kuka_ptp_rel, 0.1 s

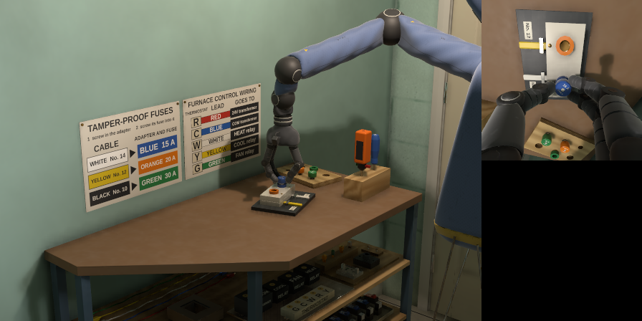R joints 107 11 -109 95 -73 16 155, 755 81 81, 0 0 -100, 95 30 0, 20, tips 0 -22 176, 15 21 178, -15 21 178. Torso joints 637. Camera -669 1781 808, 66 -69 -29, -73 -69 -1

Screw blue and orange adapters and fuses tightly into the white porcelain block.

PTP_REL {A1 0.59, A2 -0.10, A3 -0.90, A4 0.12, A5 1.09, A6 0.64, A7 -1.40}
GRIP(22.5)
SET_thumb({thumb_x 0.0, thumb_y -1.4, thumb_z 0.0})
SET_index({index_x 0.0, index_y 1.2, index_z 0.1})
SET_middle({middle_x 0.0, middle_y 1.2, middle_z 0.1})
